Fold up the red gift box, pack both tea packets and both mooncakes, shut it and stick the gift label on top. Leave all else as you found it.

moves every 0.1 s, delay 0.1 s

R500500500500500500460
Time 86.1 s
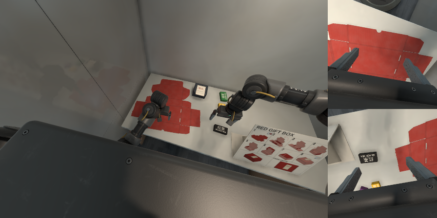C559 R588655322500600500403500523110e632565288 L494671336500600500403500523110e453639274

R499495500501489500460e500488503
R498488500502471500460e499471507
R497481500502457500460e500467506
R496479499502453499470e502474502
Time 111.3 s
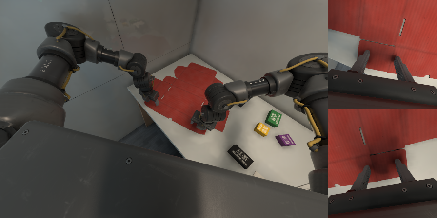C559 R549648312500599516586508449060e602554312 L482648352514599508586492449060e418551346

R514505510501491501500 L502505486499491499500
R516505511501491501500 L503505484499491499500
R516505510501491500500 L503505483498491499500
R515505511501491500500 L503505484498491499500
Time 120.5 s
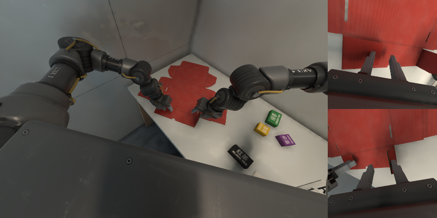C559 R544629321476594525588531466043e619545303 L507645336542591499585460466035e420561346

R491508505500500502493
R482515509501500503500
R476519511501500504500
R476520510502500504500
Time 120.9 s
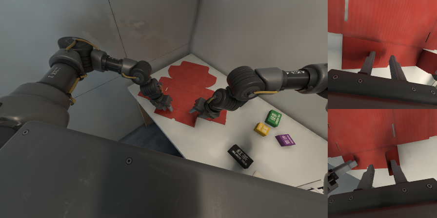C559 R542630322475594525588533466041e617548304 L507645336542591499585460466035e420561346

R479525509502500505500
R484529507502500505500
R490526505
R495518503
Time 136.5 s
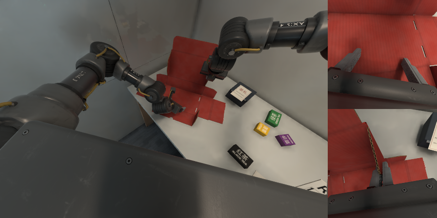C559 R561607364517585550593503463004e600524310 L522648350545571554577500436100e441567347

R477525454503500504500e480496506
R479532457503500504505e470501510
R480537460502500503500e461509513
R489524479501500503505e478506507
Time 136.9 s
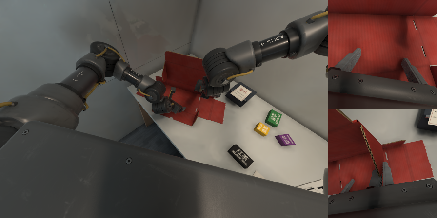C559 R553616346518582555593505462005e589520312 L522648350545571554577500436100e442567347

R501498507499499503500
R512478531497499503500
R516473540496499503500
R517476543497499503500e538495487
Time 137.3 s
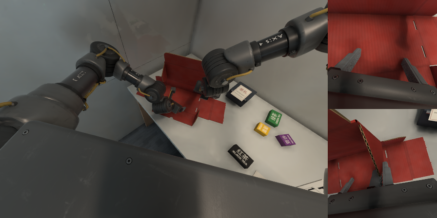C559 R554614349517584552592505462004e587518312 L522647350545571554577500436100e442567347

R518481546497499503500e529501491
R520487549497499502500e518503495
R519492549498499501500
R519498550501499500500
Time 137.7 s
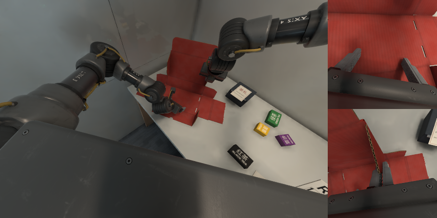C559 R561607366516588546593503462004e596517309 L522648349544571554577500436100e441567347

R519503552504500499500
R517507545505500498526
R513509534505500498500
R508509524505500499500
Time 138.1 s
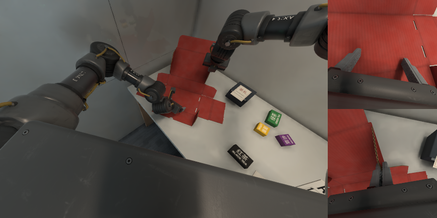C559 R569608384518586548593501463007e594522311 L522648349544572554577500436100e441567347

R507508519504500499500
R505503513503500499500
R501495502
R498487494
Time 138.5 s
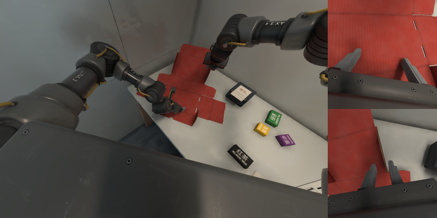C559 R571610390519584552593502463030e593526313 L522648349544571554577500436100e441567347

R496483491
R497488493e499486496
R499494497
hold
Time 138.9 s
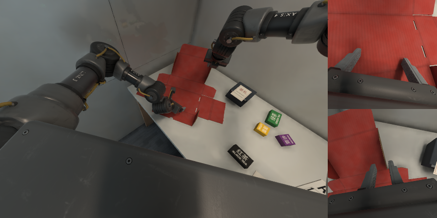C559 R570603387519583552593502463030e594521311 L522647350545571554577500436100e441567347

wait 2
R500502502
hold
R499503503
hold
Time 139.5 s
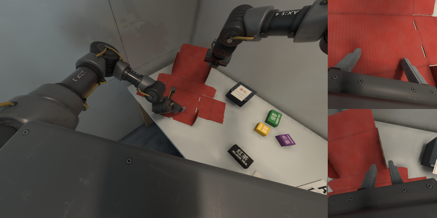C559 R570603387519583552593502463030e594520311 L522647349544571554577500436100e442567347

hold
hold
R507504502501508508470
R514506502502516517500
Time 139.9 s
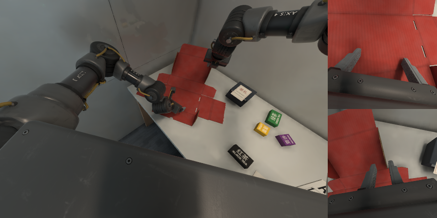C559 R569603387519583552593503462030e594520311 L522647349545571554577500436100e442567347

R520508501503520523500
R520508501503520523500 L500511502
R518507502503520522500
R517508502502520522500
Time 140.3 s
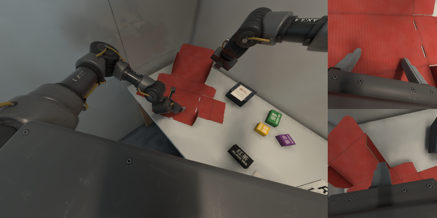C559 R575605387509585552577527442000e606525307 L522647349544572554577500436100e441567347

R517508503502519523500
R517511503502519523500
R513516506501519524500
R507523510499518524500
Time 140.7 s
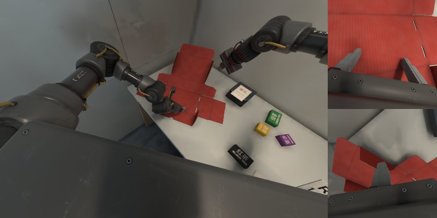C559 R583609387495584554542551425000e618533302 L522647349544572554577500436100e441567347

R502530515496517525500
R498536518495515526500e499536503
R496539520495515526500e493536506
R496538520495514526500e490539506
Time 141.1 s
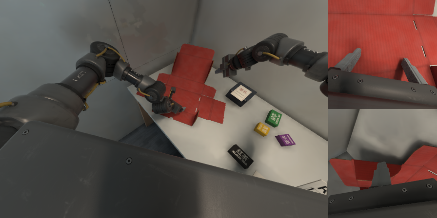C559 R583621393478582552504554416000e621547301 L522648349544572554577500436100e442567347

R494539521495514526500
R492540522495514524500
R483540526496510517500
R475534527498505509500
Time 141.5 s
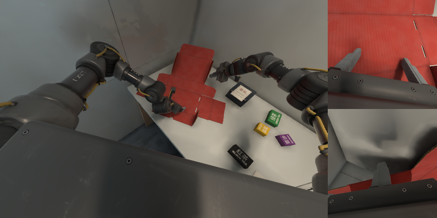C559 R581634400462576552474545415000e615563304 L522648349544572554577500436100e441567347

R476506516
R486476499500501501500
R493459485496501502500
R491462475491500503500
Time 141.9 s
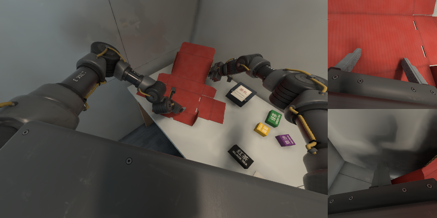C559 R573637405458574553466541415000e606567308 L523648349544571554577500436100e443567346

R485468469488499505500
R482476463487499505500e521479490
R481484458485499506500
R480491456485499506500
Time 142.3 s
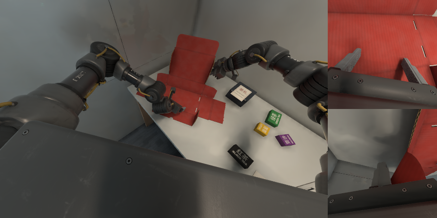C559 R567622390453579541463525410000e616558304 L522648350544571554577500436100e442567347

R480500455486499506500
R480509456488499505500
R483522460490500503500
R486532467494500501500
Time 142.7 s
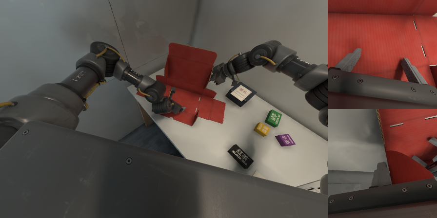C559 R560622372447581527462506408000e623558300 L522648350544571554577500436100e442567347

R489540473501500498500
R491540478507499496500
R494532485508499496500e509518487
R497522491506500497500
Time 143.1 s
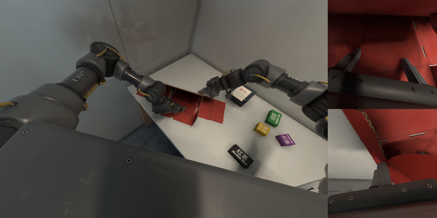C559 R556634362449581528462508408000e627567294 L522648350544571554577500436100e442567347

R498520493503500497500
R498522493502499497500
R498524493
R497527492
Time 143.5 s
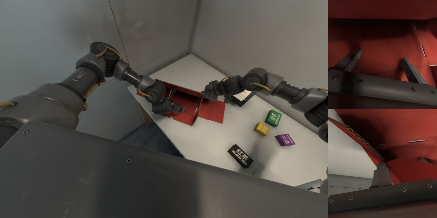C559 R555638360452579537462519409000e630570291 L522648350545571554577500436100e442567347

R498529492
R498531492
R498531492
R499527494
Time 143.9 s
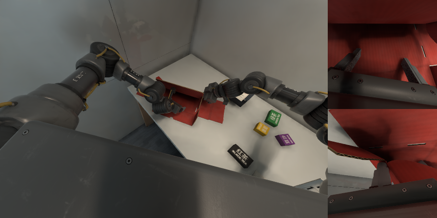C559 R554639359452579538462521410000e630572290 L522648350545571555577500436100e442567348

R502512501492499499500
R505495510490499501500
R508478519488499503500
R509468524488500504500
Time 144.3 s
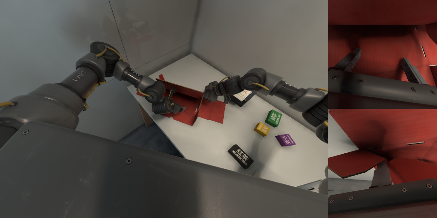C559 R555638360450581532463513408000e629570291 L522647350545571554577500436100e442567347

R510465526492500503500
R511465528498500501500
R514473533504500499500
R516483539507500498500
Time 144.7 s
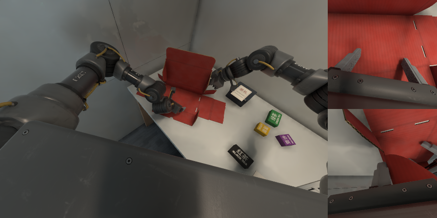C559 R558625368447581524462503407000e624560298 L522647349544571554577500436100e442567347

R518493545510500496500e485488513
R518502546512500495500
R518509545513500494500
R517516541513500494500
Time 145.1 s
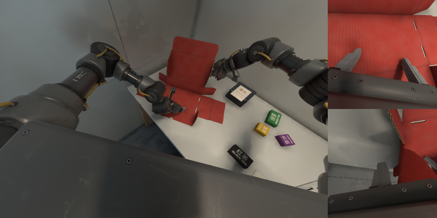C559 R566622387451579536464519409000e618556303 L522648350544572554577500436100e442567347

R511513527
R505508512504501498500
hold
hold
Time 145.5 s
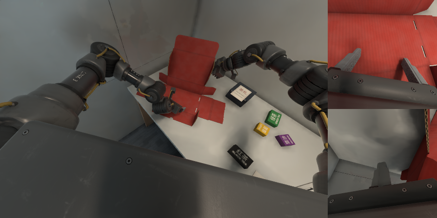C559 R569625395454578544465529411000e614559305 L522648349544572554577500436100e442567347

hold
hold
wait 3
R517495488 L498504497498501502460
R533488474 L496498492498501502460
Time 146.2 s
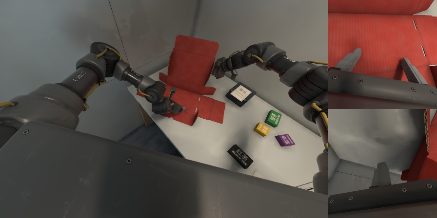C559 R569625395455577544464530412000e614559305 L522648349544572554577500436100e442567347

R544482465500499500500 L495491487498500502460
R538482461500497498500 L495485486499499501460
R525486454499491493500e533482470 L492484486497498502460
R509494449499485488500e525480475 L489488486495498503460
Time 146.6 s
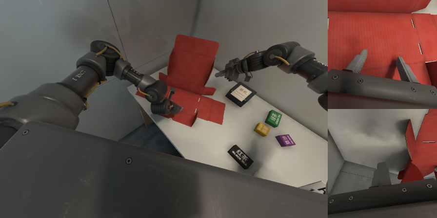C559 R581620385455578544465530411000e630555292 L520646345543573552577500436072e443565346

R496500448499480484500 L487491488493497504460
R488503450499478482500 L487493488492496505464
R483506451499477481500 L486496489492495506500
R483505453500477481500 L487498490492495506500
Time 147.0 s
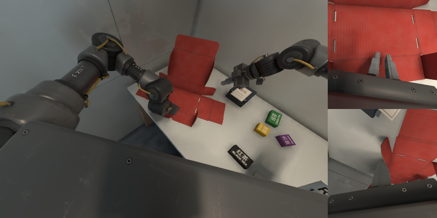C559 R584618362462586533495534406000e638548285 L516640339538580547579498439007e448559347

R483505456500477481500 L487499490491495506500e510481499
R482505461501477482540 L487499489491496506500e509476501
R480505472502475484540 L487499490491496506500e506478500
R479505482503474486540 L488499489491496506500
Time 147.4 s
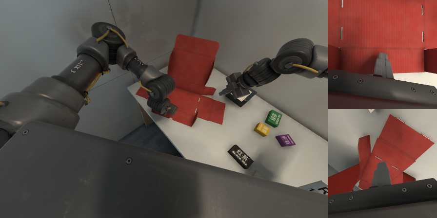C559 R578620345477594525532532411002e637543286 L510639335529587540583498445000e452551347

R478504494504474488540e480492520 L488499490491495505500
R477504501505474490540e480492519 L488498490491495505500
R476504505506474491540 L487498490491496505500
R476504508506473491540 L488498489491496506500
